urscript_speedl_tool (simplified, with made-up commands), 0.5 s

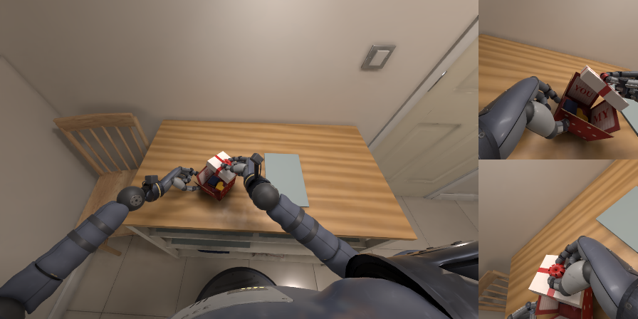R -41 508 387, -84 32 43, 52 29 80, 15, tips 15 26 124, 15 68 125, 7 44 69, -10 41 61, -22 40 55. L -158 575 347, 82 57 7, 8 0 -100, 22, tips 15 -21 124, 15 -72 125, 6 -44 69, -10 -41 61, -21 -40 55. Base. Head -12 52. Camera 637, 0 78 62, 100 0 0

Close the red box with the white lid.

right: speedl(in_tool([0.005, -0.026, 0.029, -0.02, -0.10, -0.04]), a=5)
right: rq_move(254)
right: set_thumb([0.000, 0.000, 0.000])
right: set_index([0.000, 0.000, 0.000])
right: set_middle([0.000, 0.000, 0.000])
right: set_ring([0.000, 0.000, 0.000])
right: set_little([0.000, 0.000, 0.000])
left: speedl(in_tool([0.011, 0.003, 0.009, -0.25, 0.00, 0.18]), a=5)
left: rq_move(191)
left: set_thumb([0.000, 0.000, 0.000])
left: set_index([0.000, -0.003, 0.000])
left: set_middle([0.000, 0.000, 0.004])
left: set_ring([0.000, 0.001, 0.005])
left: set_little([0.000, 0.000, 0.002])
set_base([0.000, 0.000, 0.000])
set_head([0.00, 0.00])
